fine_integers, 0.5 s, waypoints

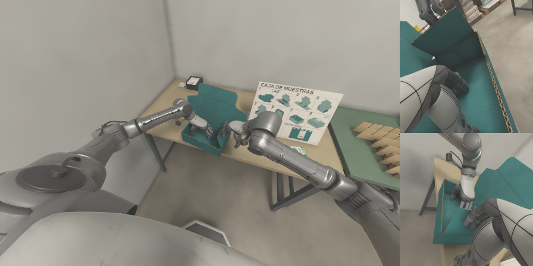R 549 19 916, 1 2 -100, 61 79 2, 65, tips 12 12 135, 24 90 136, 6 95 135, -11 99 131. L 623 197 798, 0 0 -100, -15 99 0, 76, tips 11 -5 134, 25 -97 135, 7 -98 134, -11 -99 131. Base. Camera 126 26 1439, 61 22 -76, 33 -94 0
54943,1854,91649,10186,29675,387,6451,1224,1218,13451,2432,9049,13572,630,9530,13537,-1131,9897,13126,62313,19663,79764,-2287,31286,-7,7611,1111,-489,13384,2511,-9683,13487,701,-9758,13423,-1113,-9945,13101,0,0,0

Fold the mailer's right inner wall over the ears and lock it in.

58010,3568,91091,4752,30997,-21,7567,1116,617,13381,2489,9792,13539,657,9526,13537,-1130,9553,13126,62211,19841,78990,-2322,31351,145,7734,1118,-434,13391,2503,-9755,13497,693,-9857,13495,-1111,-9853,13112,2,3,2
